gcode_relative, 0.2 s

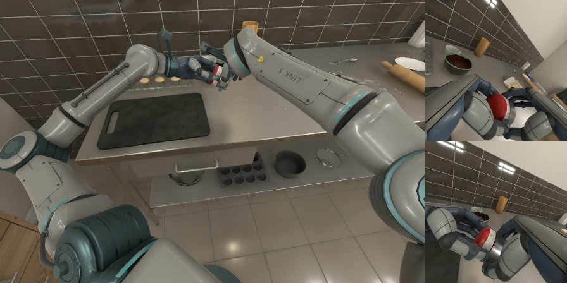R 575 319 182, 11 41 -90, 95 21 22, 54, tips 15 11 123, 20 80 123, 4 80 123, -12 72 120, -28 73 108. L 564 343 197, 32 -90 -31, -91 -38 17, 53, tips 16 -14 122, 22 -81 123, 3 -84 123, -13 -77 119, -28 -77 107. Camera 114 45 475, 54 38 -75, 58 -82 0

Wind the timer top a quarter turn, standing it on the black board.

T1 G91 G1 X1.9 Y1.2 Z-0.4 A0.0 B0.0 C0.0 S39.3
T2 G91 G1 X-0.3 Y-0.2 Z0.5 A4.9 B-12.5 C-4.8 S38.6
